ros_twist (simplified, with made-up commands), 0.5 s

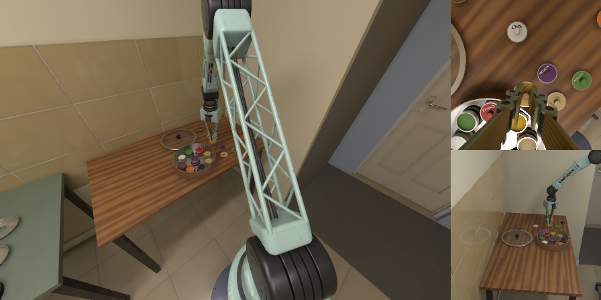R 798 -325 112, 2 -1 -100, -83 -56 -1, 14. Base. Camera 46 157 769, 59 -47 -65, -62 -78 0

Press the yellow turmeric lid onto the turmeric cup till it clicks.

twist: {linear: {x: -0.078, y: 0.151, z: 0.001}, angular: {x: 0.00, y: 0.00, z: 0.00}}
gripper: {position: 0.000}
cmd_vel: {linear: {x: 0.000, y: 0.000}, angular: {z: 0.000}}
